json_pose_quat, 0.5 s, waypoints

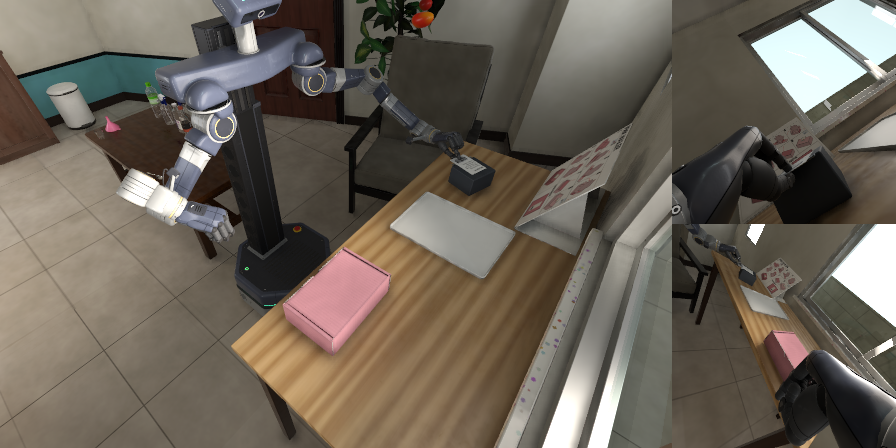R 352 -421 963, 14 11 -98, 76 63 18, 0, tips 21 45 80, 17 48 124, 6 44 74, -10 40 66, -22 39 60. L 608 467 858, 83 -27 -50, -47 16 -87, 0, tips 15 -39 124, 17 -54 126, 6 -44 67, -10 -41 59, -21 -41 54. Base. Camera 992 -701 1621, -47 54 -70, 77 64 -2
{"right": {"position": [0.352, -0.421, 0.963], "rotation": [0.038, 0.423, 0.902, 0.079], "gripper": 0.000, "thumb": [0.021, 0.045, 0.080], "index": [0.017, 0.048, 0.124], "middle": [0.006, 0.044, 0.074], "ring": [-0.010, 0.040, 0.066], "little": [-0.022, 0.039, 0.060]}, "left": {"position": [0.608, 0.467, 0.858], "rotation": [0.296, -0.508, 0.701, -0.404], "gripper": 0.000, "thumb": [0.015, -0.039, 0.124], "index": [0.017, -0.054, 0.126], "middle": [0.006, -0.044, 0.067], "ring": [-0.010, -0.041, 0.059], "little": [-0.021, -0.041, 0.054]}, "base": [0.000, 0.000, 0.000]}

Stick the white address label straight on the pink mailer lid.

{"left": {"position": [0.586, 0.474, 0.874], "rotation": [0.295, -0.509, 0.702, -0.403], "thumb": [0.015, -0.044, 0.123], "index": [0.018, -0.045, 0.123], "ring": [-0.010, -0.042, 0.059]}}
